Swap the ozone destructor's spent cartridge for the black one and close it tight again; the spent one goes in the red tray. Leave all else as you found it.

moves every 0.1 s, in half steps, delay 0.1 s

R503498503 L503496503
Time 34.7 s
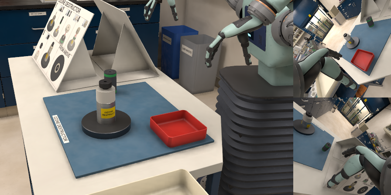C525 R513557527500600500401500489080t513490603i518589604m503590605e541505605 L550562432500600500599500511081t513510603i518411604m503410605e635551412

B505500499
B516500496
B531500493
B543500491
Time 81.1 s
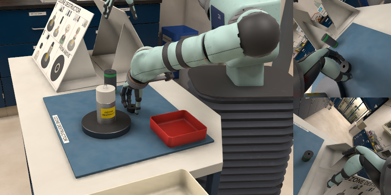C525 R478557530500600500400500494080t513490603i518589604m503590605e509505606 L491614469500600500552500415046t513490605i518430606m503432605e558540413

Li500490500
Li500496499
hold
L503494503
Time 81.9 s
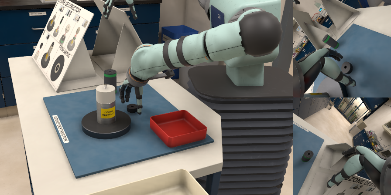C525 R478557530500600500400500494080t513490603i518589604m503590605e509505606 L491610469500600500552500415074t513504605i518418605m503417605e559538413

L496430496500496500500
L489416485500494500500
L480410474500492500500
L470416462500490500500
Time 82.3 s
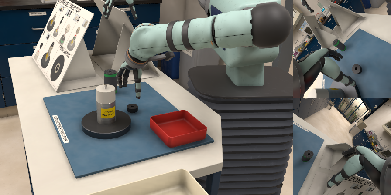C525 R478557530500600500400500494080t513490603i518589604m503590605e509505606 L489595466500600500555500416074t513504605i518418605m503417605e562535413

L462426450500490500500
L456440442500490500500
L451454440499490501500
L459472447499490501500
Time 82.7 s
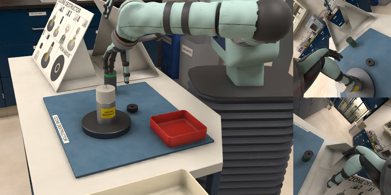C525 R478557530500600500400500494080t513490603i518589604m503590605e509505606 L480581454500600501561500421074t513504605i518418605m503417605e562533413

L469484459499490501500
L485492478
hold
L503496503
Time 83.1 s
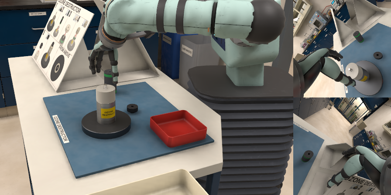C525 R478557530500600500400500494080t513490603i518589604m503590605e509505606 L474578447500600501565500424074t513504605i518418605m503417605e559533414

hold
L502500504t500498500i500504500m500503500
L500518503t500496500i500506500m500505500
L501536501i500506500
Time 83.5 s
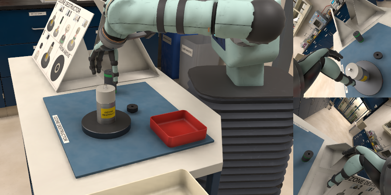C525 R478557530500600500400500494080t513490603i518589604m503590605e509505606 L474579447500600500565500424070t513503605i518420605m503419605e559533414

L503542503t500497500i500506500m500505500e490502502
L503540503t500497500i500506500m500505500e490502502
L503528503t500497500i500506500m500505500e493512499
L503518503t500497500i500506500m500505500e493512499
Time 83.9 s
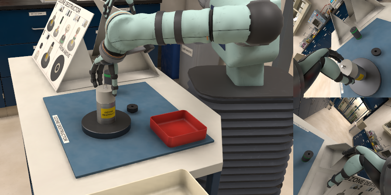C525 R478557530500600500400500494080t513490603i518589604m503590605e509505606 L474589447500600500565500424058t513498605i518429605m503426605e558535414

Lt500497500i500506500m500505500e494504500
L501500501t500497500i500505500m500505500
Lt500497500i500499500m500505500
Lt500497500i500499500m500505500
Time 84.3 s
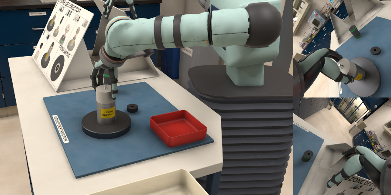C525 R478557530500600500400500494080t513490603i518589604m503590605e510505606 L474591447500600500565500424051t513495605i518432605m503431605e558535414

Lt500497500m500505500
Lt500497500m500500499
Lt500500499i500501500m500501499
Lt500494500i500505500m500503499
L503492503t500488499i500509499m500506499
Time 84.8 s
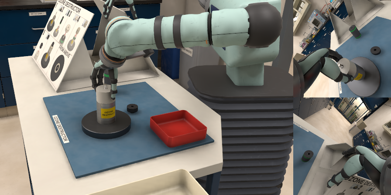C525 R478557530500600500400500494080t513490603i518589604m503590605e509505606 L474591447500600500565500424049t513493605i518431605m503432605e558535414

L503478503500498500500t500484499i499511499m500508499
L503462503500494500500
L503440503500492500500t501483498i499511499m500508499
L503424497500494500500
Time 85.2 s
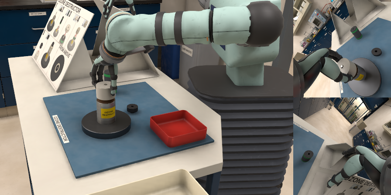C525 R478557530500600500400500494080t513490603i518589604m503590605e509505606 L474587447500600500567500425045t513491605i517433605m503434605e559534414

L503426473500494500500
L501446445500492500500
L499492426500492500500
L498540418499492499500
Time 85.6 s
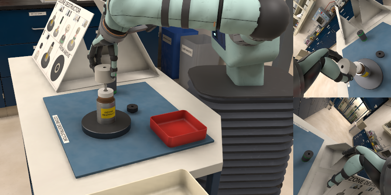C525 R478557530500600500400500494080t513490603i518589604m503590605e509505606 L474573440500600500571500429045t513491605i517433605m503434605e561531414

L500568422499492499500
L500580433499492501500
L501588445499492501500
L502590456499492501500
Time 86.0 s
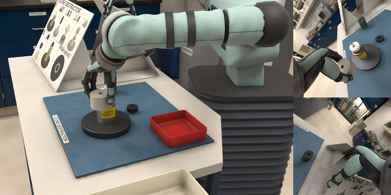C525 R478557530500600500400500494080t513490603i518589604m503590605e509505606 L473589422500600501575500434045t513491605i517433605m503434606e561536413

L501580472497492500500
L502568486497492500500
L504550496500492500500
L503532500500494500500e490510502
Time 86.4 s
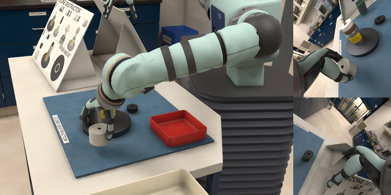C525 R478557530500600500400500494080t513490603i518589604m503590605e509505606 L473605416500600500579500438045t513491605i517433605m503434606e559541412

L503520503499496501500t499483498e492502503
L503512503499496501500
hold
hold
